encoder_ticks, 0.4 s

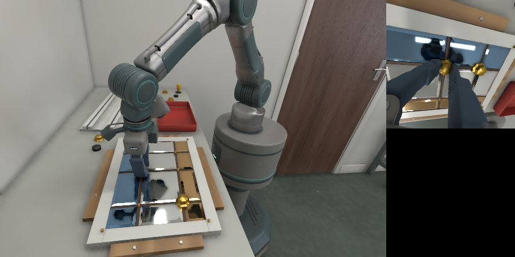R joints -41 36 88 -9 65 -129, 485 345 34, -2 -20 -98, -11 -97 20, 22. Torso joints 44. Base. Camera 440 808 405, -17 -86 -48, -99 15 8
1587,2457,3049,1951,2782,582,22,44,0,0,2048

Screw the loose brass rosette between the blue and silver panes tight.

1623,2472,3020,2069,2826,1111,0,44,0,0,2048
